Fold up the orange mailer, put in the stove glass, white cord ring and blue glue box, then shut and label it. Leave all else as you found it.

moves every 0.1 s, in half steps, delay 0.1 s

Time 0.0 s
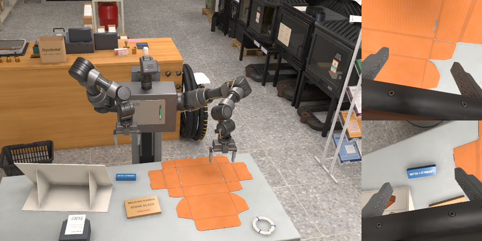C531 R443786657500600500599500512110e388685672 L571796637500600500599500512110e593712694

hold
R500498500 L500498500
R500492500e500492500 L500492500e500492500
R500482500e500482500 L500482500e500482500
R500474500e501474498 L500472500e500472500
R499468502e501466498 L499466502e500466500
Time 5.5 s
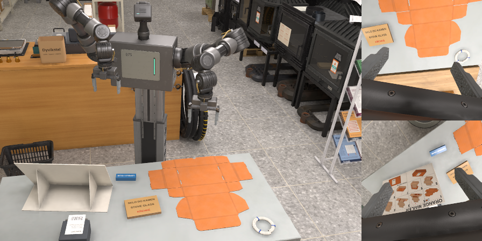C531 R415709663500600500598500481110e367608694 L531719605500600500598500481110e569636652

R497500501 B508499418
L497498501 B508499416
B508499415
L499498502 B508499413
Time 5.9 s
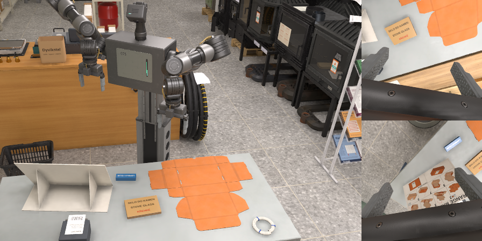C531 R395709673500600500591500458110e356608715 L494719589500600500591500458110e542636626

B508499413
B507499416
B507499418
B507499420
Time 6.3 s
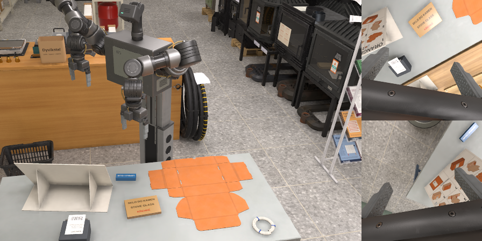C531 R378709689500600500578500437110e350608739 L453719583500600500578500437110e509636607

B507499425
B507500430
B506500437
B505500443
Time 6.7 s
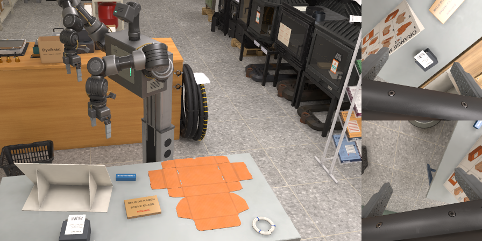C531 R366709704500600500564500423110e350608759 L419719586500600500563500423110e479636598

L504500500 B504500449
B504500459
L504498500 B503500467
B502500475
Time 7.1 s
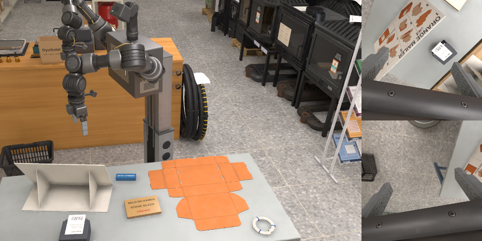C531 R362709715500600500553500415110e352608772 L398719591500600500553500415110e459636595

R502500497 L504500498 B501500484
hold
B496500503
B488500512
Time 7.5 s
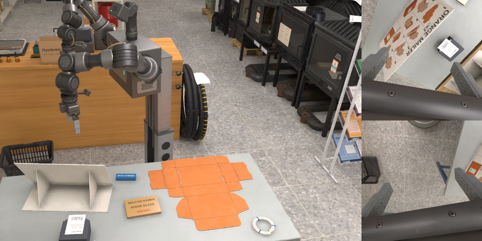C531 R361710717500600500551500414110e353608774 L395719592500600500551500414110e456636595

R504498500 B478499520
B469499528
L514494504 B460499535
R510496503 B452498541
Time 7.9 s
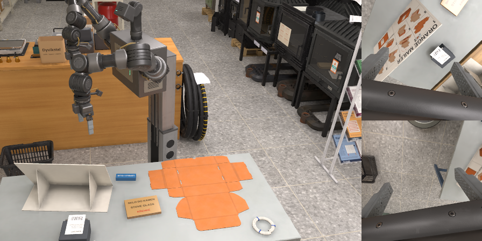C531 R372710716500600500557500418110e360608773 L416719594500600500557500418110e477636602

B446498549
L505498503 B440497553
B434496558
B431496562
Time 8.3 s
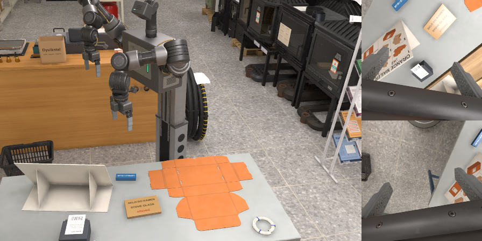C531 R397710717500600500569500428110e376608772 L459719604500600500569500428110e518636621

R506498506 B429496562
B426496564
B425495566
B427495565
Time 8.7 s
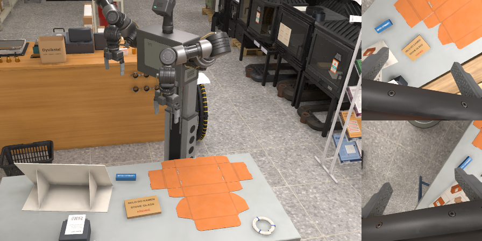C531 R427709725500600500581500442110e396608774 L509719625500600500581500442110e564636652

B431496561
B434496557
B436496556
B442497550
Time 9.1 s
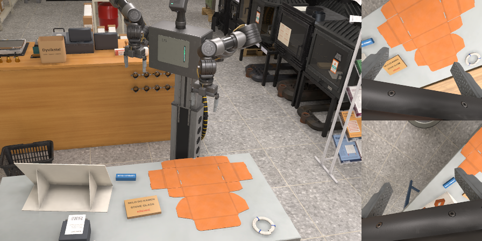C531 R453709737500600500590500457110e414608779 L551719652500600500590500457110e600636688

B449498543
L497500501 B458498536
B466498531
B474499523
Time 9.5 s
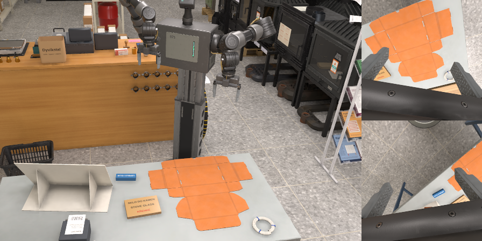C531 R469709748500600500595500468110e425608785 L576719675500600500595500468110e620636716

L493502491 B484499513
R492502493 L492502493
R493502496 B505499509
B517500522
